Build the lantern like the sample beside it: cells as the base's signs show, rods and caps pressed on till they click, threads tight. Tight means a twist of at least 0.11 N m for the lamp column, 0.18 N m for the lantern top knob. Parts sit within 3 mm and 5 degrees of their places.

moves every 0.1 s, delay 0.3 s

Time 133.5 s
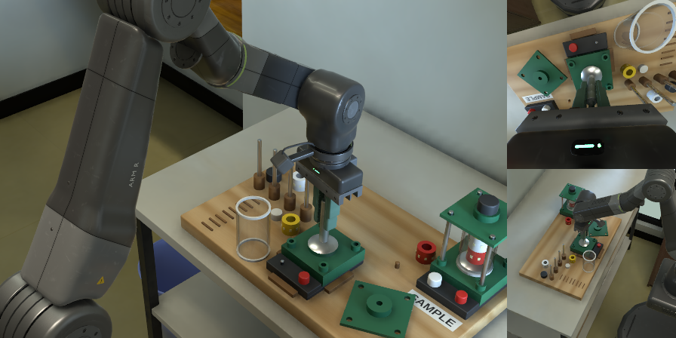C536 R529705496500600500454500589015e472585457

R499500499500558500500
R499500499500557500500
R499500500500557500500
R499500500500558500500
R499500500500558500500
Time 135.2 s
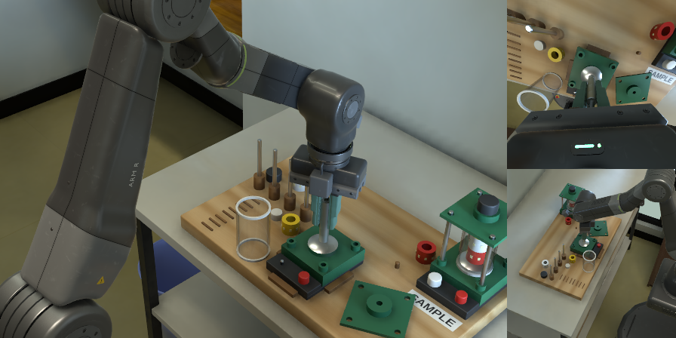C536 R529705496500600500591500459015e472585457

R500499500500496500500
R499499499501475500500
R499499499501454500500
R499499499500445500500
R500499499500443500500
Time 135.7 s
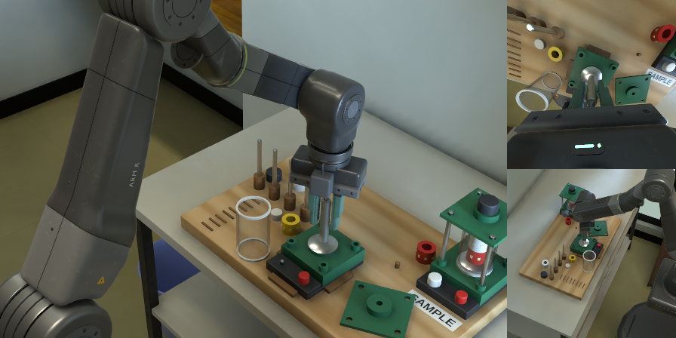C536 R529705496500600500594500466024e472585457

R500499499500442500500
R499499499500442500500
R499500500500443500500
R499500500500443500500
R499499499500442500500
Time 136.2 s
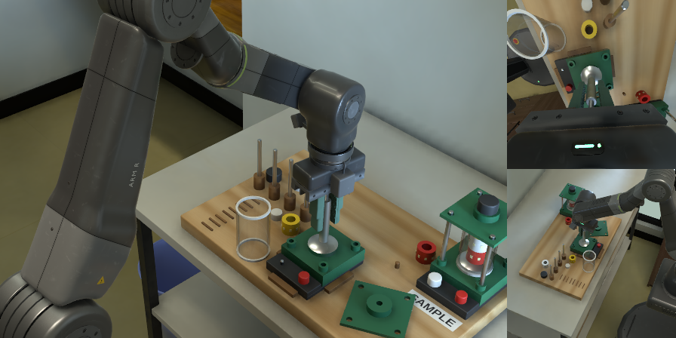C536 R529705496500600500577500564024e472585457

R499499499501442500500
R500499499501443500500
R500499499500443500500
R499499499499442500500
R499500499500442500500
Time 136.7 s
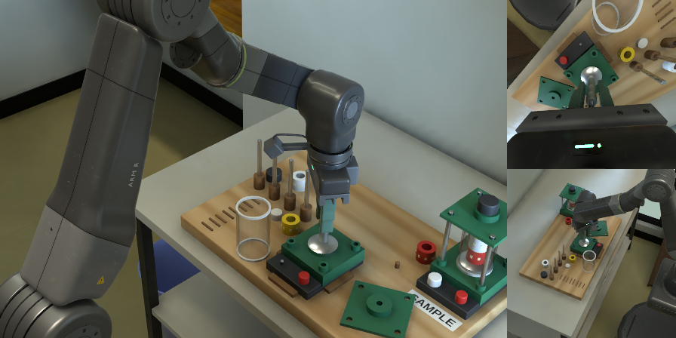C536 R529705496500600500479500598024e472585457

R499500499500443500500
R499499499500443500500
R499499500500442500500
R500499500500442500500
R500499499500443500500
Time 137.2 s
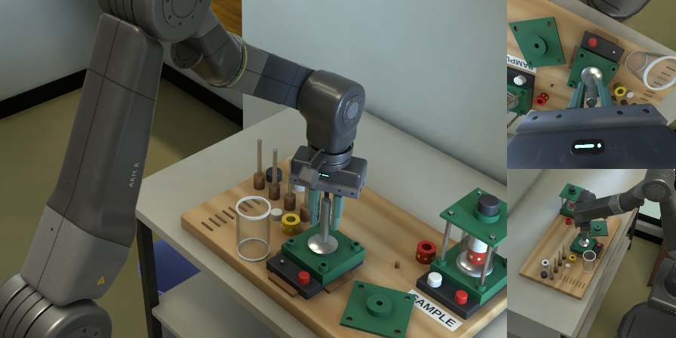C536 R529705496500600500404500527024e472585457

R499499499501443500500
R499499499501443500500
R499500499500442500500
R500500499500442500500
R500499500500443500500
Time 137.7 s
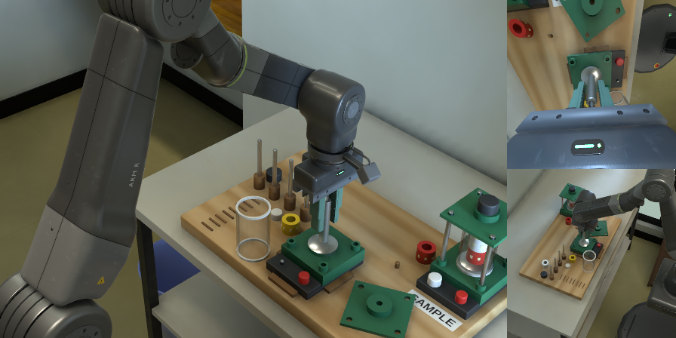C536 R529705496500600500432500427024e472585457

R499499499500443500500
R499499499501446500476
R499499499501466500500
hold
hold
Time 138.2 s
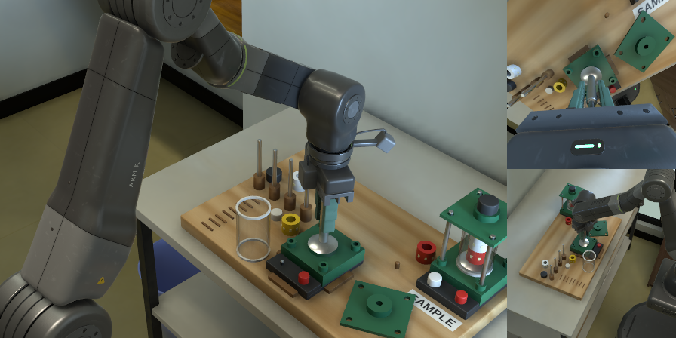C536 R529705496500600499532500405024e472585457

hold
hold
R500500499500504500500
R500500499500524500500
R499500499500546500500
R499500499500555500500
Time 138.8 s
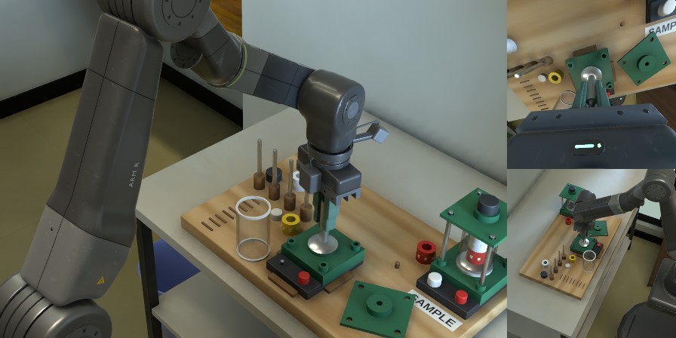C536 R529705496500600500550500414015e472585457

R499500499500557500500
R500500499500558500500
R500500499499557500500
R499500499499557500500
R499500499500558500500
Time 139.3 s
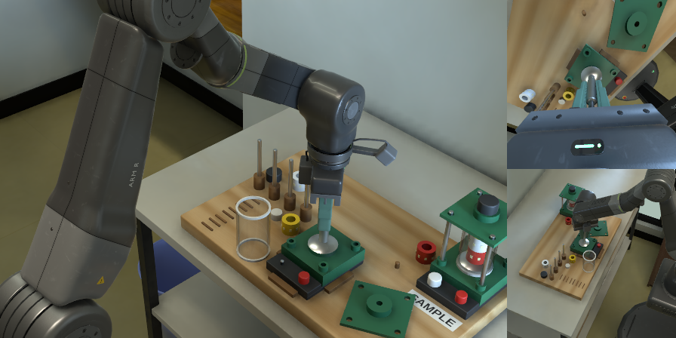C536 R529705496500600500474500403015e472585457

R499500499500558500500
R499500499500557500500
R499500499500557500500
R499500499500558500500
R499500499500558500500
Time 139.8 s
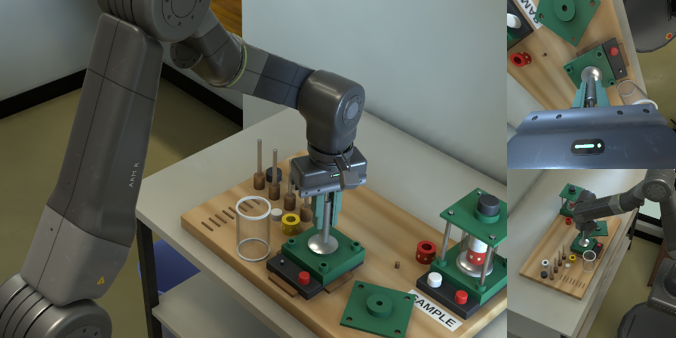C536 R529705496500600500402500478015e472585457

R499500499500557500500
R499500499500557500500
R499500499500558500500
R499500499500558501500
R499500500500557500500
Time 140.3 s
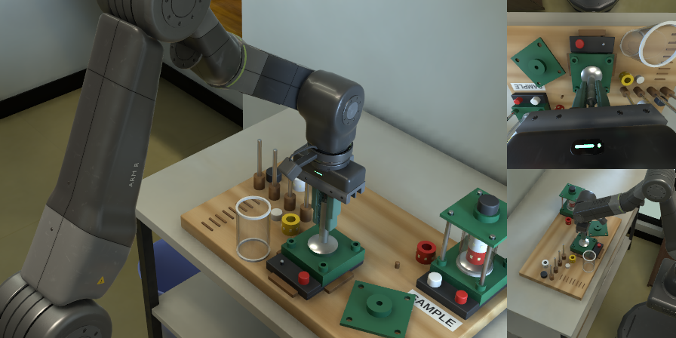C536 R529705496500600500435500576015e472585457

R499500500500557500500
R499500500500558500500
R499500499500558500500
R499500499500557500500
R499500500500557500500
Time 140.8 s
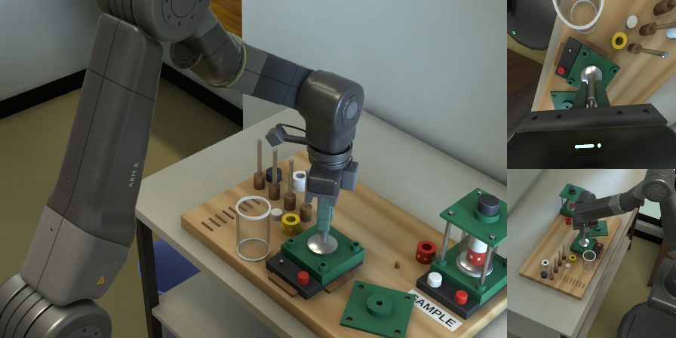C536 R529705496500600500537500593015e472585457

R500500500500557500500
R500500500500558500500
R500500499500554500500
R500500499500533500500
R500500500500512500500
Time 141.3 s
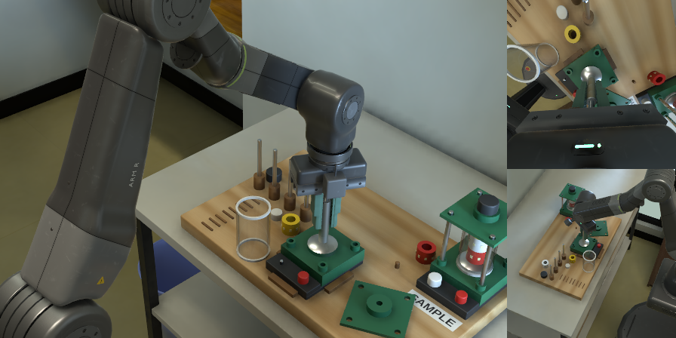C536 R529705496500600500599500510015e472585457

hold
hold
R500500500500499500510
R500500500500499500509
hold
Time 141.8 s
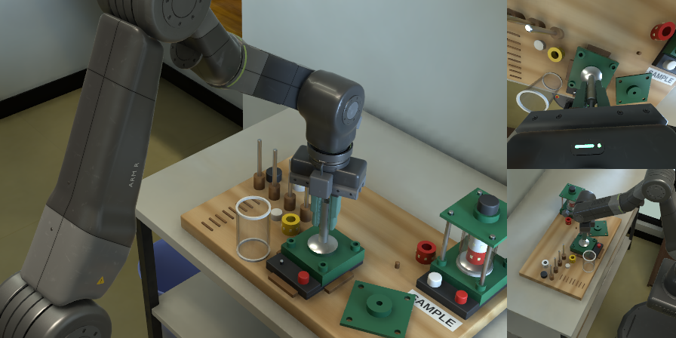C536 R529705496500600500591500459015e472585457

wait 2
R499499499
R499499499500496500500
R499499499500476500500
R499499499501454500500
R499499499501445500500
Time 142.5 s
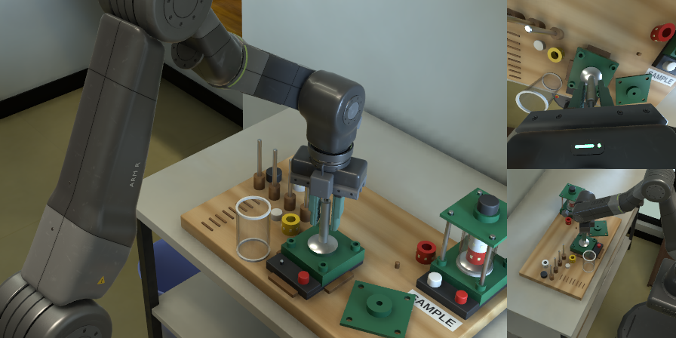C536 R529705496500600500592500460024e472585457

R499499499500443500500
R499500499500442500500
R499500499500442500500
R500499499500443500500
R500499499500443500500
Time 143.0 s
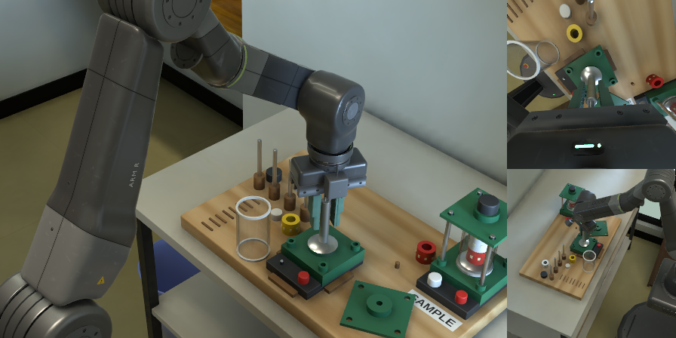C536 R529705496500600500593500536024e472585457

R499499499500443500500
R499499499500442500500
R499499500500442500500
R499500500500443500500
R499500499500443500500
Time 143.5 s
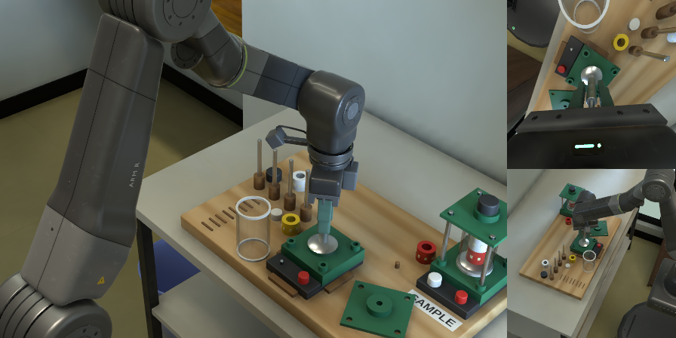C536 R529705496500600500511500599024e472585457

R499499499500443500500
R500499499500442500500
R500499499500442500500
R499499499500443500500
R499499499500443500500
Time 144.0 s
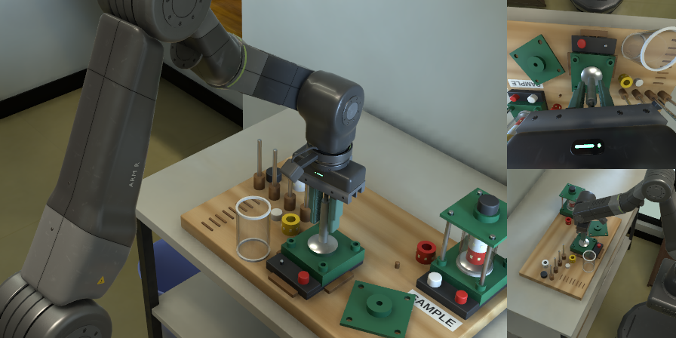C536 R529705496500600500417500556024e472585457

R499499499500442500500
R500500500500442500500
R499500500500443500500
R499499499500443500500
R499499499500443500500
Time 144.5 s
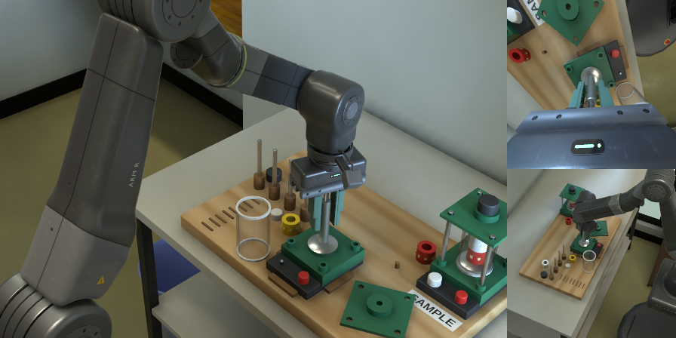C536 R529705496500600500412500452024e472585457

R500499499500443500500
R500499499500442500500
R499499499501446500476
R499500499501467500500
R499500499500488500500
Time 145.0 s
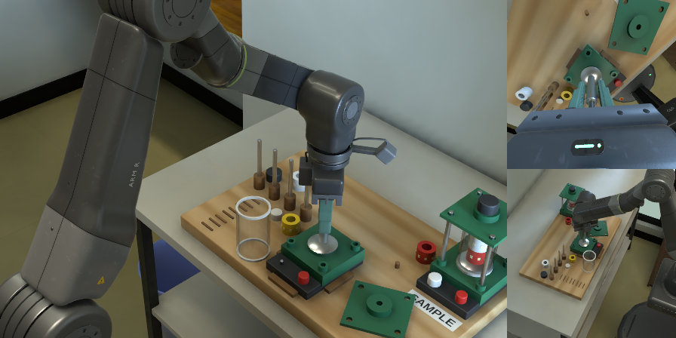C536 R529705496500600499501499400024e472585457

hold
hold
hold
R499499500500505500500
R499499500500525500500
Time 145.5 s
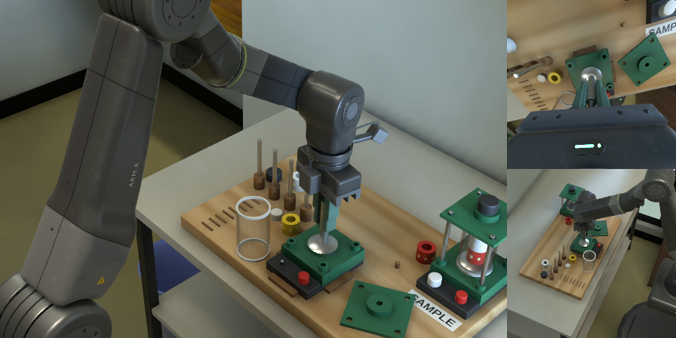C536 R529705496500600500551500414015e472585457

R499499499500546500500
R500499499500555500500
R500499499500557500500
R499499499500557500500
R499499499500557500500
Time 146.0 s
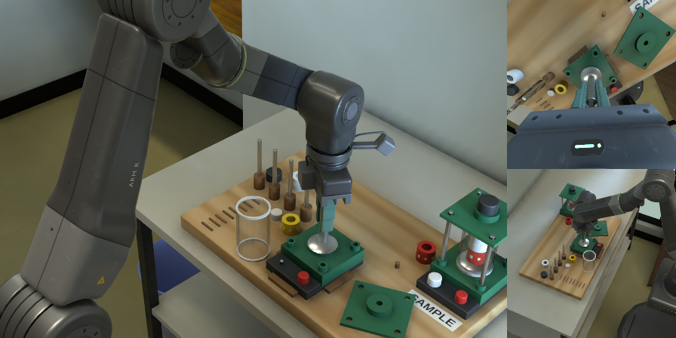C536 R529705496500600500506500400015e472585457

R499499499500558500500
R499499499500558500500
R499499500500557500500
R499499500500557500500
R500499499500558500500
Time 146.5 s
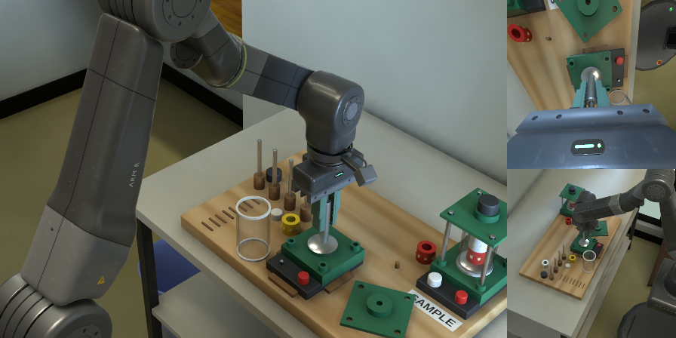C536 R529705496500600500415500448015e472585457

R500499499500558500500
R499499499500557500500
R499499500500557500500
R499499500500558500500
R499499499500558500500
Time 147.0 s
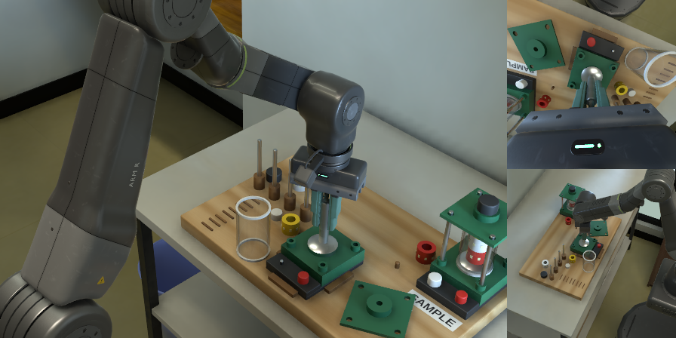C536 R529705496500600500414500551015e472585457

R499499499500557500500
R499499499500557500500
R499499499500558500500
R499499499500558500500
R499499500500557500500
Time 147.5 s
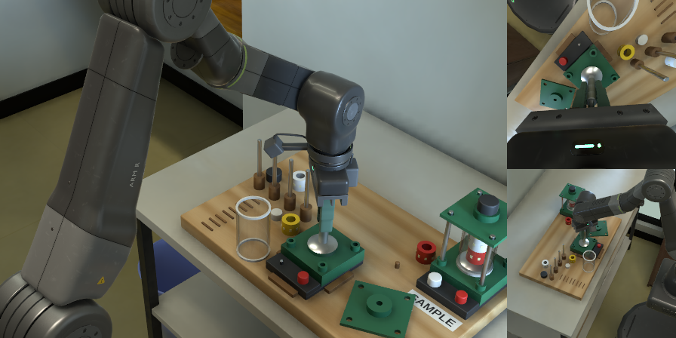C536 R529705496500600500505500600015e472585457

R500499500500557500500
R500499500500557500500
R499499499500558500500
R499500499500558500500
R499499499500553500500
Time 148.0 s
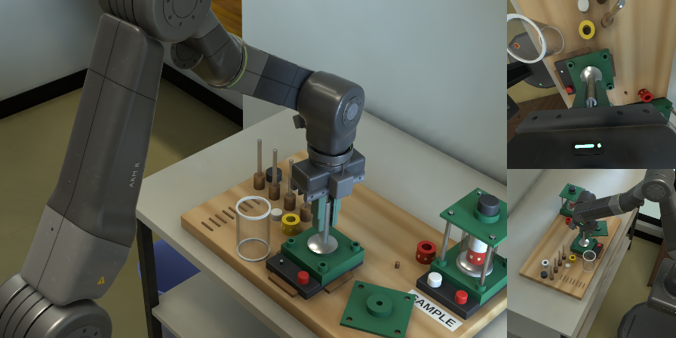C536 R529705496500600500591500542015e472585457

R500499500500533500500
R500499500500512500500
hold
hold
R499499499500500500510
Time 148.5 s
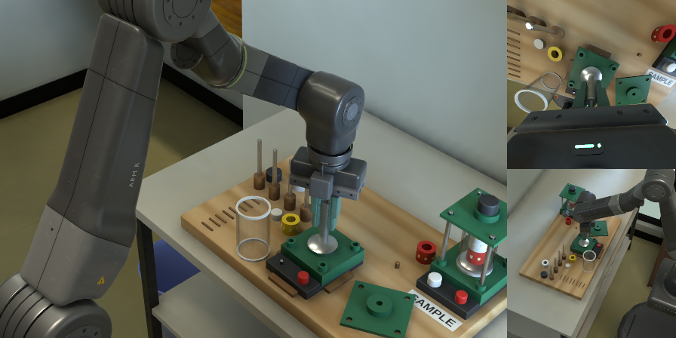C536 R529705496500600500592500460015e472585457

R499499499500500500509
hold
hold
R500500499500496500500
R500500499500476500500
R499500500500455500500
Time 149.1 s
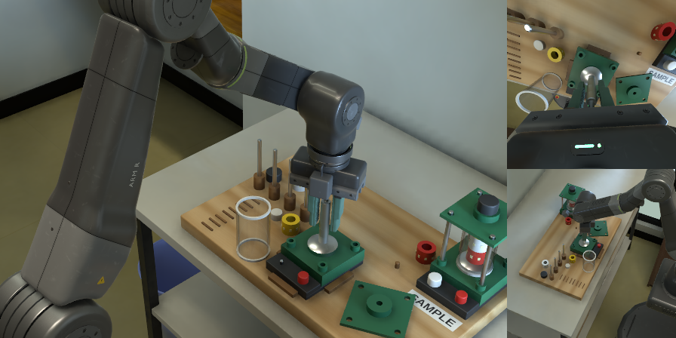C536 R529705496500600500591500459025e472585457

R499500500500445500500
R499500499500443500500
R499500499500444500500
R499499499500444500500
R500499499500443500500
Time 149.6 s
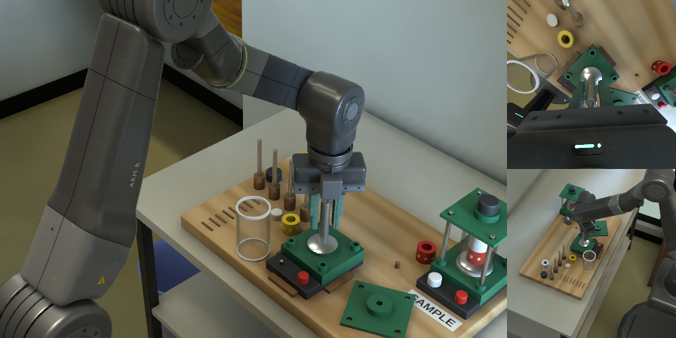C536 R529706496500600500599500515024e472585457

R500500499500443500500
R499500499500444500500
R499500499500444500500
R499500500500444500500
R499500500500443501500
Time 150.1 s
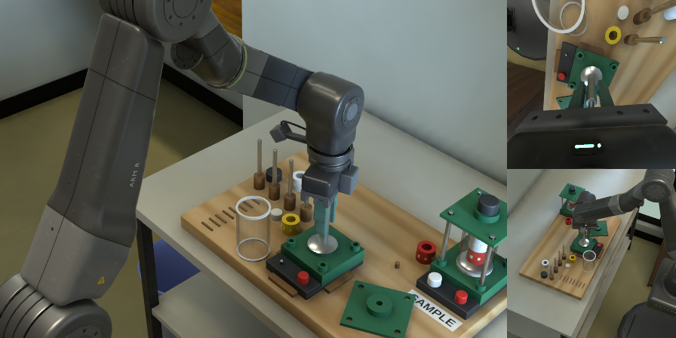C536 R529706496500600500534500594024e472585458

R499500499500443501500
R500499499500444500500
R500499499500444500500
R499500499500443500500
R499500499501443500500
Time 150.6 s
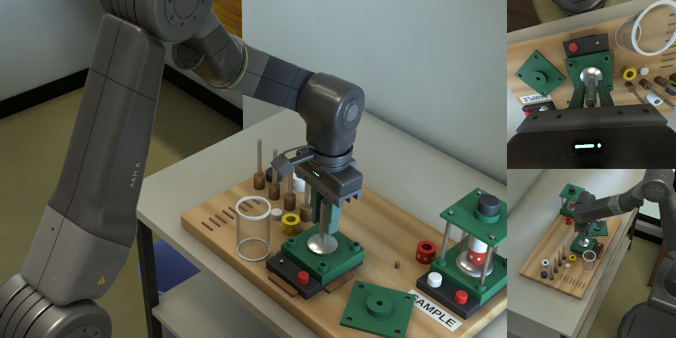C536 R529706496500600500434500575024e472585458

R499500499501444500500
R499500499500444500500
R500500500500444499500
R500500500500443500500
R499499499500443500500
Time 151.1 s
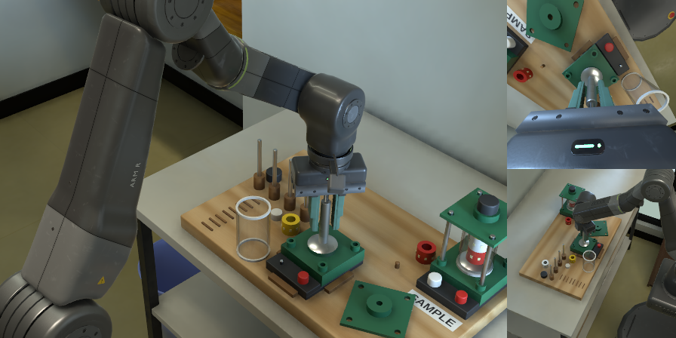C536 R529706496500600500402500479024e472585458

R499499499500444500500
R499500499500444500500
R499500499500443500500
R500500499501447500500
R499502499501468500500
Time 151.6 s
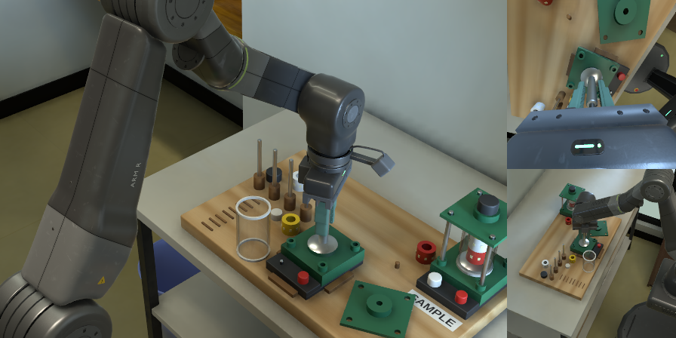C536 R529706496500600500471500404024e472585458

R499504499500489500476
hold
hold
hold
hold
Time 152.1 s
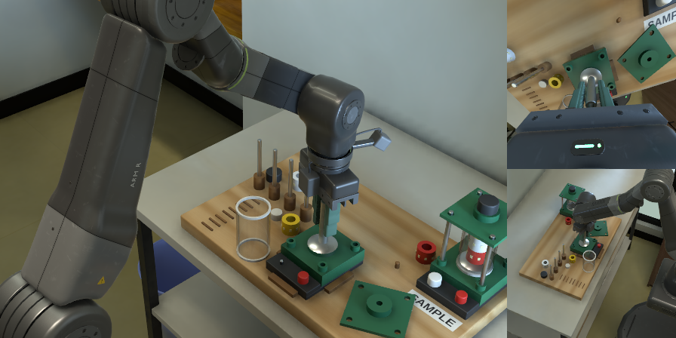C536 R529707496500600500542500409024e473586458

hold
R499504499500504500500
R499504499500524500500
R499504500500546500500
R499504500500556500500
R499504500500557500500
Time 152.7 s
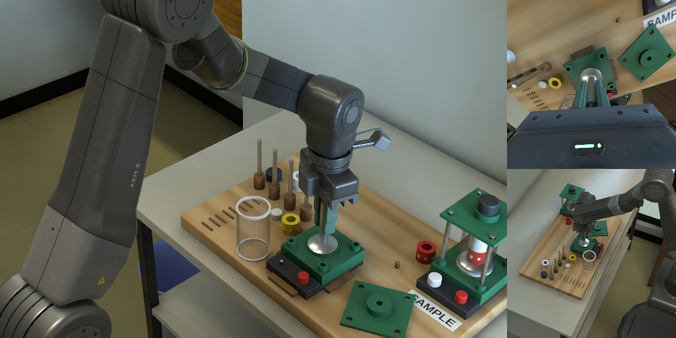C536 R529707496500600500536500407015e473586458

R499504500500557500500
R499504500500558500500
R499504500500558500500
R499504500500558500500
R499504500500558500500
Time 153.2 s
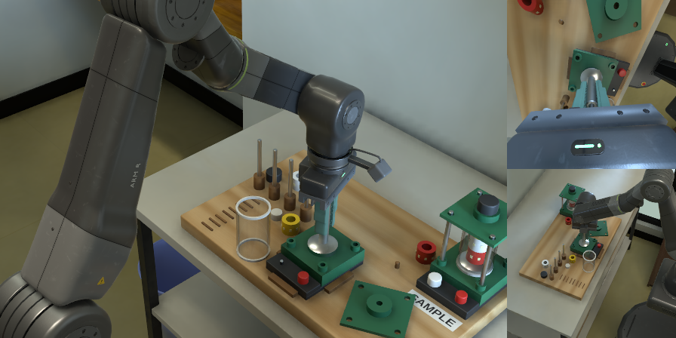C536 R529707496500600500440500420015e473586458

R499504500500558500500
R499504500500558500500
R499504500500557500500
R499504500500557500500
R500504500500558500500
